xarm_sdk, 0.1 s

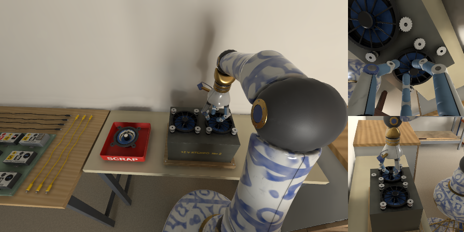R 481 5 232, 0 0 -100, 36 -93 0, 33, tips 0 -25 146, 21 11 146, -21 13 146. Base. Camera 20 155 711, 69 4 -73, 5 -100 0
arm.set_servo_cartesian([480.6, 4.9, 232.2, -179.8, -0.2, 20.9])
arm.set_gripper_position(194)
arm.move_thumb(0.0, -24.7, 146.4)
arm.move_index(20.9, 11.5, 146.1)
arm.move_middle(-20.6, 12.8, 146.2)
base.move(0.0, 0.0, 0.0)

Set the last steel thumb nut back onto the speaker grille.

arm.set_servo_cartesian([508.2, -5.6, 231.9, -179.8, -0.2, 48.9])
arm.set_gripper_position(196)
arm.move_thumb(0.0, -24.8, 146.2)
arm.move_index(21.2, 11.7, 146.2)
arm.move_middle(-20.4, 13.3, 146.2)
base.move(-0.1, 0.0, 0.0)
